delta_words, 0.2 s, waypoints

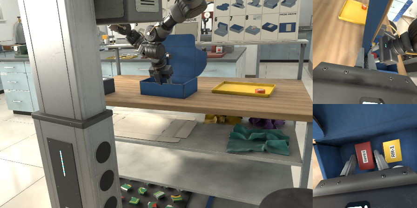R 28 309 1298, 19 92 34, 87 0 -50, 51. L 13 182 1375, 68 56 -47, -54 -4 -84, 6. Base. Camera 331, -2 29 96, 100 5 0

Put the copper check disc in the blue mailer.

R right 1 up 44 near 1 open 7 L down 1 tipaway 0 close 6
